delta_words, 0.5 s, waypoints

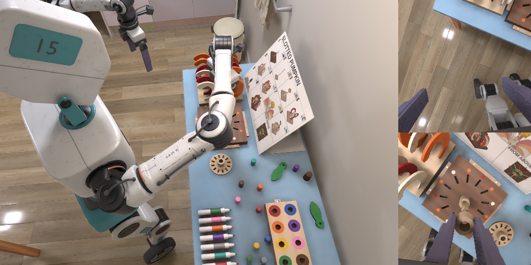R 41 898 670, 0 100 0, 56 0 -83, 29. L -285 839 831, 0 100 0, 57 0 -82, 128. Base. Camera 1138, -5 87 49, 100 6 0

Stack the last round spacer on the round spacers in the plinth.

R right 1 down 71 close 10 L right 0 B500500500
